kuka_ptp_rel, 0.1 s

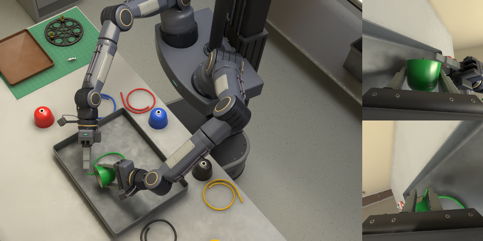R joints -28 81 18 41 -3 25 48, 640 312 68, 35 73 -59, -26 -53 -81, 26. L joints 55 49 33 73 26 53 -42, 599 368 63, 54 -68 -49, -6 -61 79, 69. Torso joints 488. Camera 835 1185 1630, -30 -48 -83, -89 45 6

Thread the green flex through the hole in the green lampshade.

R: PTP_REL {A1 0.00, A2 0.03, A3 0.02, A4 -0.06, A5 -0.04, A6 0.04, A7 0.02}
L: GRIP(58.8)
